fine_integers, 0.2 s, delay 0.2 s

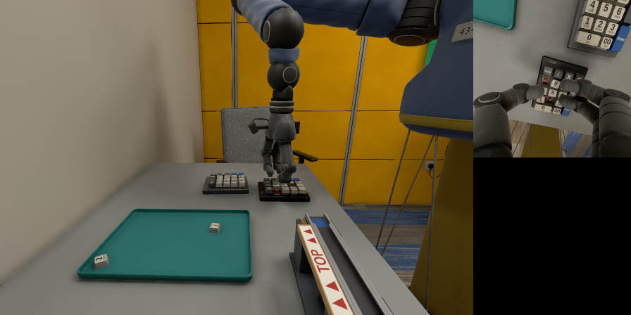R 586 -176 56, 0 0 -100, -18 -98 0, 24, tips 0 -24 159, 15 22 160, -15 23 160. Base. Camera 881 320 286, -32 -90 -29, -94 34 -1
58566,-17571,5628,31273,-2813,-15,2429,0,-2448,15883,1517,2210,15991,-1517,2251,16019,0,0,0

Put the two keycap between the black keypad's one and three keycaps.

69821,-14059,5688,31371,-1701,45,2411,0,-2440,15886,1517,2240,16005,-1517,2262,16010,-6,-3,-1
